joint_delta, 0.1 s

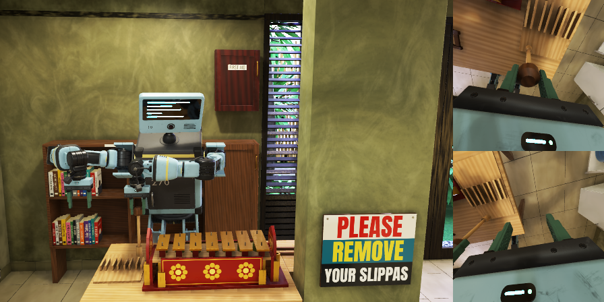R joints 138 64 -102 104 -79 95 -140, 480 -368 1013, 0 0 -100, 0 -100 0, 70. L joints 120 -7 -86 81 92 -94 88, 431 -124 963, 0 0 -100, 0 -100 0, 41. Torso joints 402. Base. Camera 2189 156 1538, -98 7 -17, 7 100 1

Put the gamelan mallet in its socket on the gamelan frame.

R499499499499499499500500 L538515537500534460506489 B500500500
